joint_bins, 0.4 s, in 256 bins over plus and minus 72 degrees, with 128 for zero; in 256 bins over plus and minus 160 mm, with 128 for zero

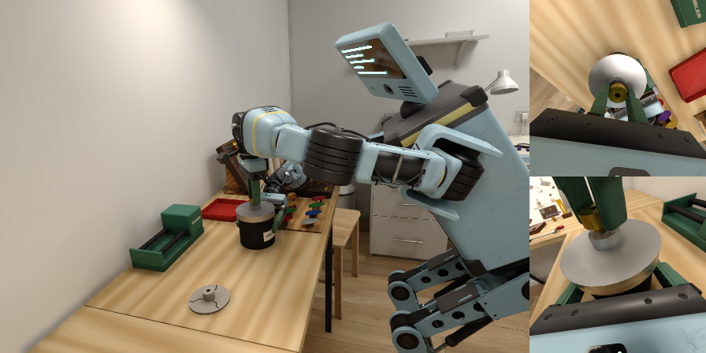R joints 108 -4 -84 63 -67 26 -44, 569 262 51, 9 93 -35, 99 -10 0, 103. L joints -34 137 78 88 106 -94 -97, 570 263 141, 0 0 -100, 63 -78 0, 30. Torso joints 294. Base. Camera 264 1026 479, 32 -89 -32, -95 -31 -6

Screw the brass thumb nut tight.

128 128 128 128 128 128 128 237 125 128 132 128 126 126 45 1 128 128 128 128
